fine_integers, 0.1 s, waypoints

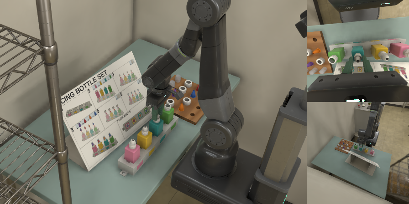R 337 -56 134, 0 0 -100, 1 100 0, 28. Base. Camera -210 1024 1242, 35 -67 -65, -86 -51 6
33672,-5613,13373,-202,-31392,-38,2797,0,0,0

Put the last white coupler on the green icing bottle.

33672,-5614,14367,-195,-31419,-76,2797,38,3,7
